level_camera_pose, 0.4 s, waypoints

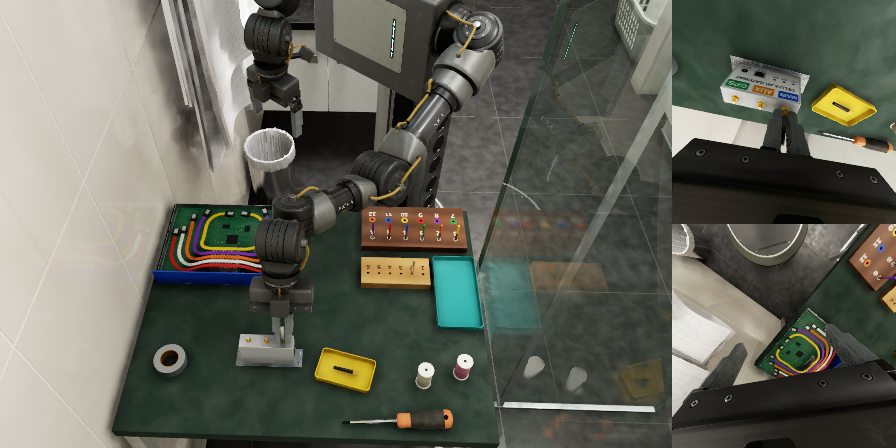R -133 841 988, 0 100 0, 75 0 -66, 110. L -104 987 535, -2 92 -38, 100 1 -3, 8. Camera 1077, 0 77 63, 100 0 0
R467710497500600500575500434110 L474747384498592462600501497008

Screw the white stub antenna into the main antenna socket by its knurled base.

L474747384479592467584500445000
